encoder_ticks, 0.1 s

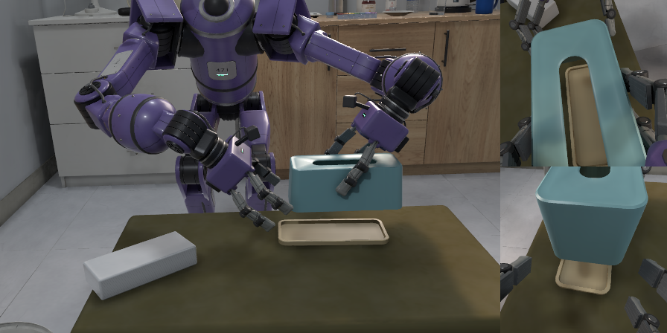R joints 107 41 -56 70 -73 62 -46, 734 142 86, -11 74 -66, 98 -1 -18, 128. L joints 84 69 -17 74 100 -92 108, 736 266 131, 0 -59 -81, -100 0 0, 99. Torso joints 66. Camera 1707 94 512, -94 -1 -34, 0 100 -4
3269,2517,1416,2848,1212,2754,1520,128,2998,2832,1853,2893,3189,997,3275,99,66

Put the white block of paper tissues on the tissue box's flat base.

3289,2556,1414,2881,1208,2785,1536,128,3004,2849,1863,2870,3199,974,3253,82,66
